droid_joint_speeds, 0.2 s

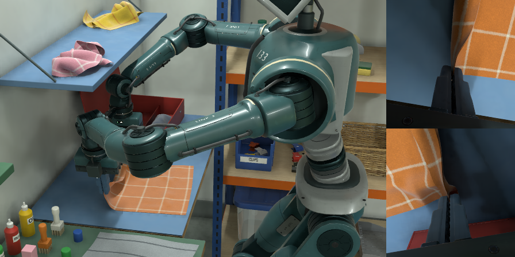R joints 92 19 -115 74 -81 68 -37, 524 -104 56, -2 -2 -100, 100 1 -2, 2. L joints 77 33 -92 83 -91 72 -40, 511 123 61, -1 -20 -98, -100 0 2, 2. Torso joints 385. Base. Camera 58 1268 799, 17 -89 -42, -98 -19 0

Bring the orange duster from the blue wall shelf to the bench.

[0.25, 0.28, -0.26, 0.98, -0.72, -0.49, 0.92, 0.95, 0.10, 0.40, -0.28, 0.98, -0.67, -0.49, 0.72, 1.00, -0.002, 0.000, 0.000, 0.00]
